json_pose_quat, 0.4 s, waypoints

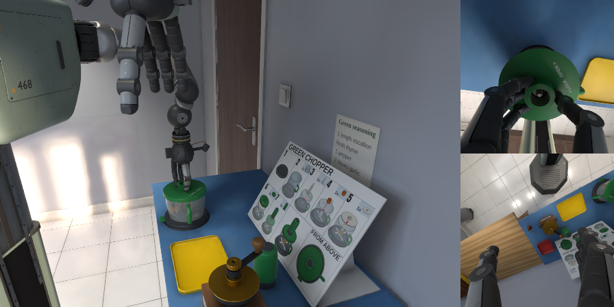R 442 -201 1379, 0 0 -100, 0 100 0, 126, tips 0 -75 145, 23 74 147, 0 74 147, -23 74 147. L 337 293 992, 0 -1 -100, 46 -89 1, 41, tips 0 34 144, 23 -15 146, 0 -25 146, -23 -12 146. Base. Camera 584 -583 1436, -9 93 -35, 100 10 -1
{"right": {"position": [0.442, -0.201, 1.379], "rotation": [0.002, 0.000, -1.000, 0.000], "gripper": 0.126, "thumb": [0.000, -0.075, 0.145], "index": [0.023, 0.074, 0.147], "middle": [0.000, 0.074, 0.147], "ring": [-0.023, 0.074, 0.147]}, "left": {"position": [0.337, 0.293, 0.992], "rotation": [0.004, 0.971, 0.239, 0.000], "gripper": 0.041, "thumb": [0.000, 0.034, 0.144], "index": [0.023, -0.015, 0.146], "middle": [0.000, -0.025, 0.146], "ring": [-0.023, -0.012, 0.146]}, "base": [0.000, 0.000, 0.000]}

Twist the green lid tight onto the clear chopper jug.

{"right": {"position": [0.442, -0.200, 1.379], "rotation": [0.001, 0.000, -1.000, 0.000]}, "left": {"rotation": [0.004, 0.972, 0.236, 0.000], "gripper": 0.026, "thumb": [0.000, -0.008, 0.125], "index": [0.023, 0.008, 0.136], "middle": [0.000, -0.001, 0.137], "ring": [-0.023, 0.008, 0.136]}}
